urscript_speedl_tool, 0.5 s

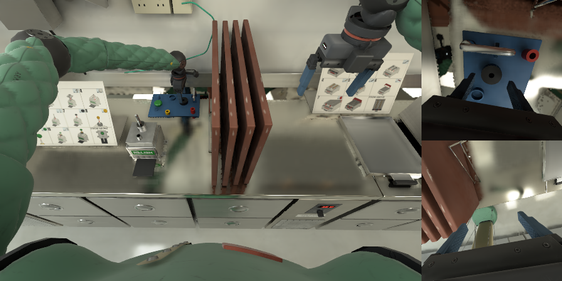R 278 303 362, 0 100 0, 100 0 -2, 110. L -159 711 803, 0 100 -1, -11 -1 -99, 70. Base. Camera 1648, 0 82 58, 100 0 0

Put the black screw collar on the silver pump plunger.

speedl(in_tool([0.000, 0.000, 0.000, 0.00, 0.00, 0.00]), a=5) # right
rq_move(0) # right
speedl(in_tool([0.001, 0.000, 0.057, 0.00, 0.00, 0.00]), a=5) # left
rq_move(92) # left
set_base([0.000, 0.000, 0.000])
